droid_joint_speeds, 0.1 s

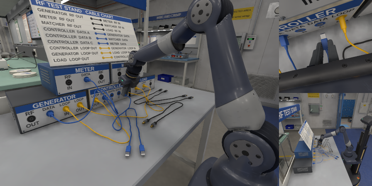R joints 7 33 77 3 44 -8, 632 -64 63, 44 -2 -90, -1 -100 2, 14. Torso joints 377. Base. Camera 87 426 319, 63 -71 -33, -74 -67 2

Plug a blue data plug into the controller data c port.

[0.00, 0.18, -0.31, 0.01, 0.23, -0.03, 0.94, 0.000, 0.000, 0.000, 0.00]
